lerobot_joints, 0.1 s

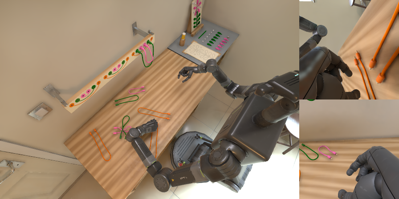R joints 17 29 -2 122 49 -77 50, 467 -175 205, 12 70 -71, 99 -17 0, 18, tips 15 24 124, 15 70 125, 7 43 74, -10 40 66, -21 39 59. L joints 31 40 -28 81 107 -89 -145, 445 192 74, 41 -63 -66, 82 58 -5, 16, tips 15 -25 125, 15 -69 126, 6 -43 74, -10 -40 66, -22 -39 59. Torso joints 333. Base. Camera 207 465 1100, 32 -35 -88, -76 -65 -2
{"right_j1.pos": 17.2, "right_j2.pos": 28.9, "right_j3.pos": -2.3, "right_j4.pos": 121.6, "right_j5.pos": 48.6, "right_j6.pos": -76.5, "right_j7.pos": 50.4, "right_grip.pos": 18, "right_thumb_x.pos": 14.8, "right_thumb_y.pos": 24.0, "right_thumb_z.pos": 124.2, "right_index_x.pos": 14.7, "right_index_y.pos": 70.1, "right_index_z.pos": 125.1, "right_middle_x.pos": 6.5, "right_middle_y.pos": 43.4, "right_middle_z.pos": 74.3, "right_ring_x.pos": -9.6, "right_ring_y.pos": 40.1, "right_ring_z.pos": 65.9, "right_little_x.pos": -21.1, "right_little_y.pos": 39.2, "right_little_z.pos": 59.3, "left_j1.pos": 31.2, "left_j2.pos": 40.5, "left_j3.pos": -28.2, "left_j4.pos": 80.5, "left_j5.pos": 107.4, "left_j6.pos": -88.8, "left_j7.pos": -145.0, "left_grip.pos": 17, "left_thumb_x.pos": 15.3, "left_thumb_y.pos": -24.9, "left_thumb_z.pos": 124.5, "left_index_x.pos": 15.3, "left_index_y.pos": -68.7, "left_index_z.pos": 125.8, "left_middle_x.pos": 6.2, "left_middle_y.pos": -43.4, "left_middle_z.pos": 74.4, "left_ring_x.pos": -9.7, "left_ring_y.pos": -40.0, "left_ring_z.pos": 65.6, "left_little_x.pos": -21.6, "left_little_y.pos": -39.1, "left_little_z.pos": 59.2, "t1.pos": 332.8, "forward.pos": 0.0, "left.pos": 0.0, "turn_left.pos": 0.0}

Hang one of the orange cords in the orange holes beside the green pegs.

{"right_j1.pos": 17.2, "right_j2.pos": 28.9, "right_j3.pos": -2.3, "right_j4.pos": 121.6, "right_j5.pos": 48.6, "right_j6.pos": -76.5, "right_j7.pos": 50.4, "right_grip.pos": 18, "right_thumb_x.pos": 14.9, "right_thumb_y.pos": 24.4, "right_thumb_z.pos": 124.2, "right_index_x.pos": 14.6, "right_index_y.pos": 70.3, "right_index_z.pos": 124.9, "right_middle_x.pos": 6.5, "right_middle_y.pos": 43.5, "right_middle_z.pos": 74.5, "right_ring_x.pos": -9.7, "right_ring_y.pos": 40.0, "right_ring_z.pos": 65.5, "right_little_x.pos": -20.7, "right_little_y.pos": 39.3, "right_little_z.pos": 58.6, "left_j1.pos": 30.6, "left_j2.pos": 39.5, "left_j3.pos": -28.6, "left_j4.pos": 78.1, "left_j5.pos": 106.5, "left_j6.pos": -88.5, "left_j7.pos": -147.6, "left_grip.pos": 17, "left_thumb_x.pos": 15.4, "left_thumb_y.pos": -24.6, "left_thumb_z.pos": 124.6, "left_index_x.pos": 15.1, "left_index_y.pos": -68.9, "left_index_z.pos": 125.8, "left_middle_x.pos": 6.1, "left_middle_y.pos": -43.3, "left_middle_z.pos": 74.5, "left_ring_x.pos": -9.8, "left_ring_y.pos": -40.0, "left_ring_z.pos": 65.3, "left_little_x.pos": -21.4, "left_little_y.pos": -39.1, "left_little_z.pos": 59.3, "t1.pos": 332.8, "forward.pos": -0.1, "left.pos": 0.0, "turn_left.pos": 0.0}
